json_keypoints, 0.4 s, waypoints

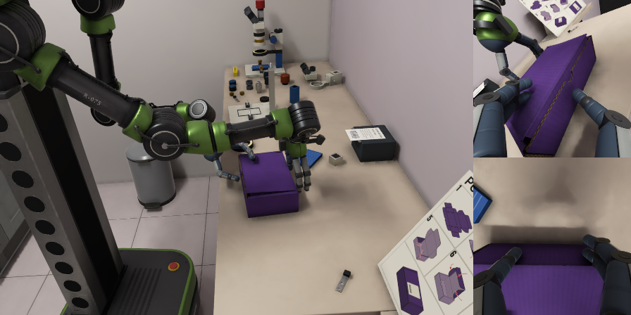R 657 3 821, 3 0 -100, 31 -95 1, 96, tips 0 -57 145, 12 55 147, -12 55 146. L 496 34 833, 81 -47 -35, -58 -58 -58, 63, tips 0 40 145, 12 -39 147, -12 -41 146. Base. Camera 627 -927 1482, -13 84 -53, 99 10 -8
{"right": {"points": [653.3, 2.1, 940.7, 639.6, 57.6, 820.4, 675.2, -52.4, 821.1], "thumb": [0.0, -57.4, 145.5], "index": [11.5, 55.4, 146.9], "middle": [-11.5, 55.4, 146.4]}, "left": {"points": [398.2, 90.6, 874.6, 471.5, 10.0, 809.3, 519.6, 57.8, 857.0], "thumb": [0.0, 40.1, 145.0], "index": [11.5, -38.7, 146.8], "middle": [-11.5, -41.1, 146.4]}, "base": [0.0, 0.0, 0.000]}

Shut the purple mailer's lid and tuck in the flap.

{"right": {"points": [653.3, 2.1, 940.6, 639.6, 57.3, 820.3, 675.1, -52.0, 821.0], "thumb": [0.0, -57.2, 145.4], "index": [11.5, 55.3, 146.8], "middle": [-11.5, 55.1, 146.4]}, "left": {"points": [396.2, 90.5, 862.4, 471.6, 10.7, 799.1, 517.5, 57.4, 847.3], "thumb": [0.0, 39.9, 145.1], "index": [11.5, -38.4, 147.0], "middle": [-11.5, -38.8, 146.8]}}
